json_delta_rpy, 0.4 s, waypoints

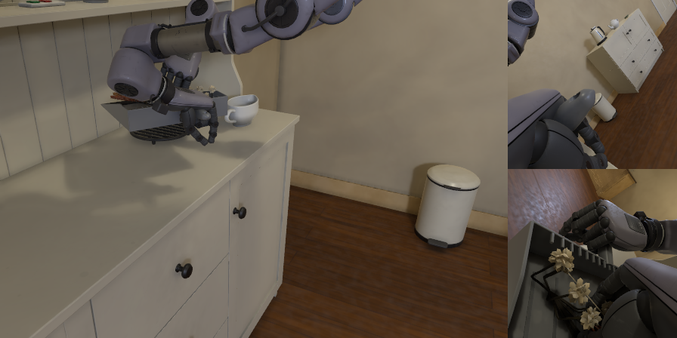R 606 12 166, 35 6 -94, -25 97 -3, 7, tips 15 32 123, 21 56 124, 5 52 124, -12 58 121, -30 57 109. L 489 108 124, -13 -26 -96, 60 74 -29, 0, tips 19 -40 122, 21 -54 126, 5 -39 66, -10 -21 55, -23 -21 71. Base. Camera 138 929 477, 25 -87 -43, -95 -30 4

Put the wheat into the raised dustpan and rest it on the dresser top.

{"right": {"position": {"x": -0.1, "y": 0.0, "z": 2.0}, "thumb": {"thumb_x": 0.0, "thumb_y": -1.4, "thumb_z": 0.2}, "index": {"index_x": 0.0, "index_y": 0.4, "index_z": -0.7}, "middle": {"middle_x": 0.0, "middle_y": 1.0, "middle_z": 0.1}, "ring": {"ring_x": 0.0, "ring_y": 0.9, "ring_z": 0.0}, "little": {"little_x": 0.0, "little_y": 1.0, "little_z": -0.2}}, "left": {"position": {"x": 1.5, "y": -0.1, "z": 0.6}, "rotation": {"roll": -0.3, "pitch": -0.6, "yaw": 0.0}, "thumb": {"thumb_x": 0.3, "thumb_y": -0.5, "thumb_z": -0.2}, "index": {"index_x": -0.1, "index_y": -0.5, "index_z": -0.2}, "middle": {"middle_x": 0.0, "middle_y": -2.6, "middle_z": -6.7}, "ring": {"ring_x": 0.2, "ring_y": -0.1, "ring_z": 0.0}, "little": {"little_x": -0.1, "little_y": 0.5, "little_z": -0.7}}, "base": {"forward": 0.0, "left": -0.2, "turn_left": 0.0}}
